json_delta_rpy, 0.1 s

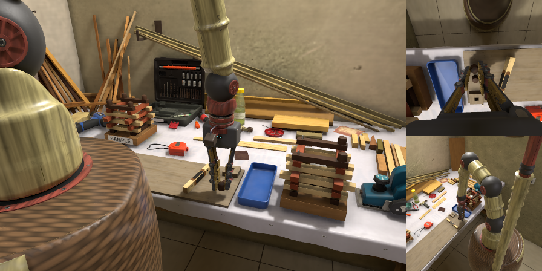R 377 -293 54, 1 0 -100, 30 95 0, 20. Base. Camera -325 -288 503, 92 6 -40, 5 -100 -3

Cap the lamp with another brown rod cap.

{"arm": {"position": {"x": 2.4, "y": -7.8, "z": 20.2}, "rotation": {"roll": 0.0, "pitch": 0.5, "yaw": -0.5}, "grip": 0.00}}
